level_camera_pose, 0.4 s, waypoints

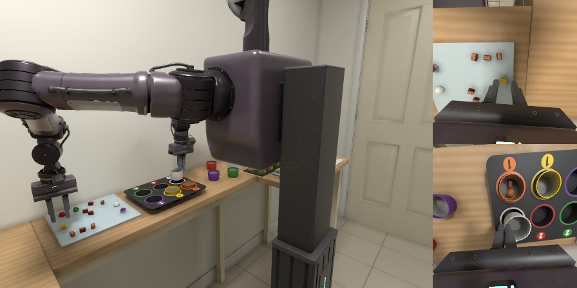R -170 358 1041, -5 100 -5, -70 -7 -71, 3. L -500 381 672, 0 100 0, -77 0 -63, 27. Base. Camera 442, 0 23 97, 100 2 0
R457590510495600495430493429003 L375595418500600500423500437027 B500500500

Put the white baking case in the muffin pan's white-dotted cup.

R458590510495600495430493429000 L375596418500600500423500437027
